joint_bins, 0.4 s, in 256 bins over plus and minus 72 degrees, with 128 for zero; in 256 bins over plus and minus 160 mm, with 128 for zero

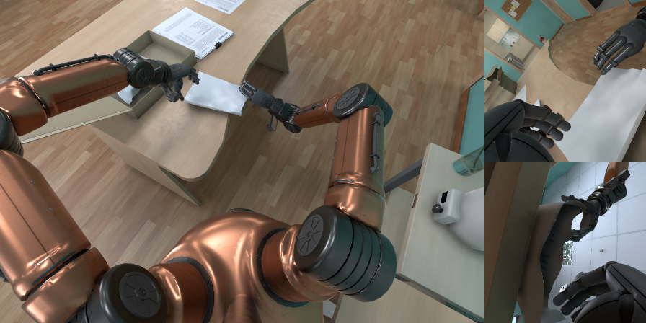R joints 38 77 14 76 -88 -76 -35, 619 -186 779, 93 31 -17, -11 71 70, 22, tips 13 22 105, 17 57 105, 4 57 105, -10 58 102. L joints 24 59 49 91 -73 24 6, 590 11 860, 10 -10 -99, -66 74 -14, 60, tips 12 -3 104, 18 -76 105, 3 -75 105, -11 -76 102. Torso joints 33. Camera 41 -16 1402, 43 -12 -90, -26 -97 0

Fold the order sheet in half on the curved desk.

128 130 128 127 128 127 128 20 128 132 128 128 125 128 128 125 128 128 125 128 128 128 128 128 128 128 128 189 128 128 128 128 128 128 128 128 128 128 128 128 128
